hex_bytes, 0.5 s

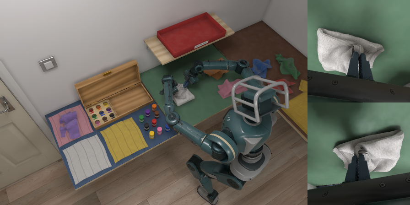R 260 1511 1118, -32 94 -14, 51 5 -86, 4. L 174 1514 1068, 28 94 20, -50 -4 86, 4. Base. Camera 1570, 2 84 54, 100 -2 0

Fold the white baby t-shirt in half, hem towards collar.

80C80D811800800800C908197F281D8107E87FCC75800800800
